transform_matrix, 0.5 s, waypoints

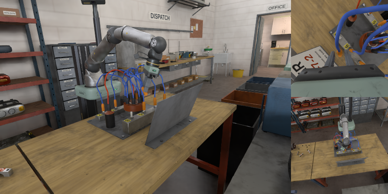R 673 -82 236, -23 -24 -94, -83 56 6, 31. Base. Camera 1257 -688 444, -66 69 -29, 73 68 -5
matrix: -0.513 -0.826 -0.234 0.673 -0.794 0.560 -0.237 -0.082 0.327 0.064 -0.943 0.236; gripper: 0.031
base: 0.000 0.000 0.000

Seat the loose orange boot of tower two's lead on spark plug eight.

matrix: -0.510 -0.826 -0.241 0.672 -0.796 0.559 -0.232 -0.082 0.326 0.073 -0.942 0.236; gripper: 0.000
